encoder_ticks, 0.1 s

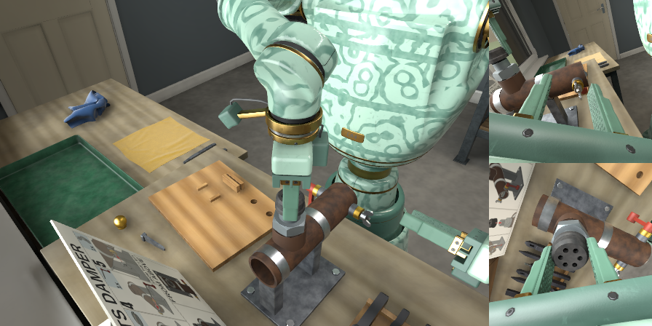R joints 111 -13 -105 49 144 -103 147, 531 88 239, 0 0 -100, -82 -57 0, 41. L joints 12 38 0 95 164 -109 100, 392 230 175, -5 -100 1, -83 4 -55, 47. Torso joints 320. Base. Camera 847 306 609, -56 -55 -62, -67 74 -5
3310,1903,852,2604,3684,877,3716,41,2180,2482,2052,3132,3913,804,3183,47,320,0,0,2048

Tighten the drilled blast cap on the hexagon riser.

3322,1898,819,2603,3708,897,3887,31,2181,2482,2051,3131,3913,804,3183,47,320,0,0,2048
